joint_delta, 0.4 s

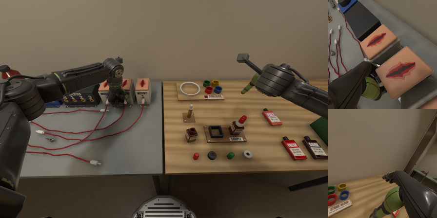R joints 71 66 -70 120 23 -92 104, 539 -367 224, 46 -9 -88, 56 -74 36, 96, tips 15 -12 123, 21 106 124, 4 106 125, -13 107 122, -28 104 102. L joints 84 29 -99 66 79 -79 129, 599 206 48, 6 -45 -89, -4 -89 45, 14, tips 16 -36 123, 21 -65 126, 4 -64 125, -12 -61 121, -28 -64 109. Torso joints 462. Base. Head 0 50. Camera 102 -1 576, 64 0 -77, 0 -100 0

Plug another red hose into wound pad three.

R500499500499500501500500t500500500i500500500m500500500r500500500l500500500 L501499500498501498497511t499509501i500498499m500497500r500494500l501495500 B500500500
